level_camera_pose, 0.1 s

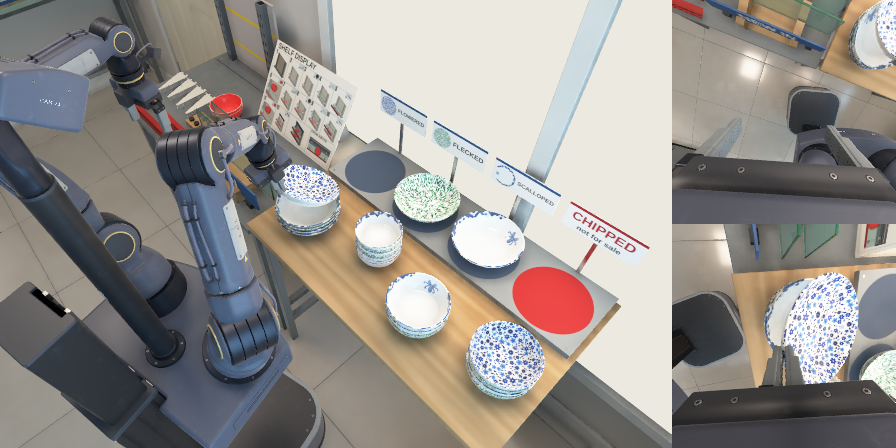R -196 888 847, 15 98 13, 74 -20 65, 4. L -492 701 907, 0 100 0, 83 0 -56, 110. Base. Camera 1084, -4 78 63, 100 5 0
R451722462515598513574480565004 L377675477500600500583500444110 B500500500

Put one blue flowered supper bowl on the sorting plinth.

R453720464516598514572478565000
